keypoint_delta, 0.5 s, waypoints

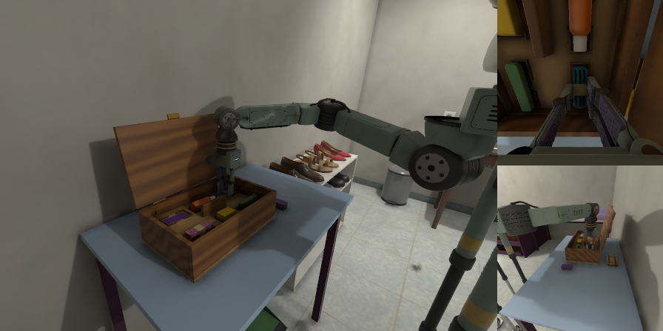R -64 370 726, 0 100 0, -79 0 61, 22. Base. Camera 456, 1 36 93, 100 -3 0

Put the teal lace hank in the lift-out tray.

R500502500512500491488500509 B500500500
